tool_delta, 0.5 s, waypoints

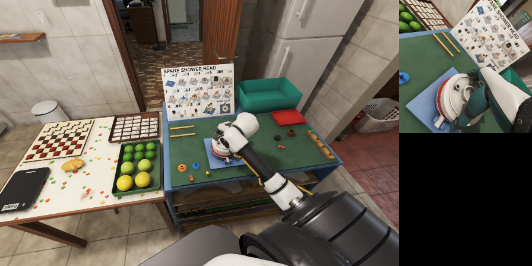R 113 599 500, 5 100 2, -38 0 92, 96, tips 15 -22 118, 22 113 121, 4 113 122, -12 111 120, -28 101 104. Base. Camera 701, 0 73 68, 100 0 0

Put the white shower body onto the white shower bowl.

R501503508501509501500t497511503i499487505m501494501r501495501l500502499 B500500500
